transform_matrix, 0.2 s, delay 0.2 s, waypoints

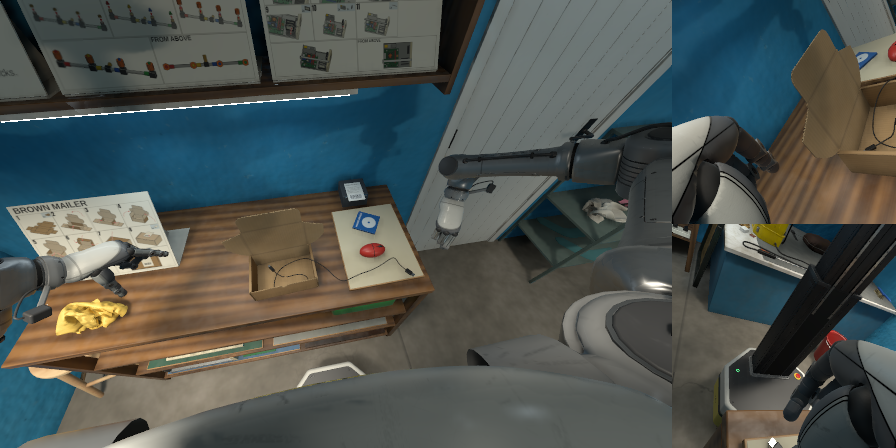R 477 -434 1001, 1 -8 -100, -84 55 -5, 19, tips 16 26 122, 17 76 124, 7 47 80, -11 44 71. L 459 425 1093, 11 -9 -99, -76 64 -14, 73, tips 9 10 133, 16 -112 134, 6 -47 80, -11 -43 71. Base. Head -10 52. Camera 129 -13 1619, 60 -10 -79, -17 -99 0
right matrix: -0.548 -0.836 0.008 0.477 -0.834 0.546 -0.080 -0.434 0.063 -0.051 -0.997 1.001; gripper: 0.019; thumb: 0.016 0.026 0.122; index: 0.017 0.076 0.124; middle: 0.007 0.047 0.080; ring: -0.011 0.044 0.071
left matrix: -0.642 -0.759 0.109 0.459 -0.767 0.636 -0.088 0.425 -0.003 -0.140 -0.990 1.093; gripper: 0.073; thumb: 0.009 0.010 0.133; index: 0.016 -0.112 0.134; middle: 0.006 -0.047 0.080; ring: -0.011 -0.043 0.071
base: 0.000 0.000 0.000
head: -0.171 0.909

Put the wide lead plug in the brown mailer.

right matrix: -0.098 -0.994 -0.044 0.475 -0.971 0.106 -0.215 -0.414 0.218 0.021 -0.976 0.976; index: 0.017 0.076 0.123
left matrix: -0.641 -0.759 0.112 0.458 -0.768 0.635 -0.085 0.424 -0.007 -0.141 -0.990 1.093; gripper: 0.072; index: 0.016 -0.112 0.135
